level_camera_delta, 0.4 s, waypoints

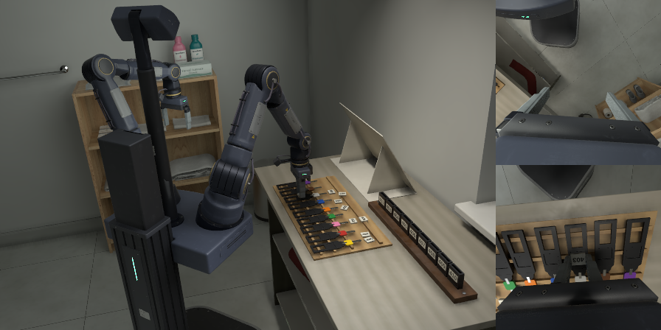R 135 914 1659, 0 100 0, -21 0 98, 27. L -347 683 1899, 0 100 0, -84 0 54, 110. Base. Camera 955, -3 43 90, 100 8 0

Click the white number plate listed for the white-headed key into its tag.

R500506499500500500473 L500500500 B500500500
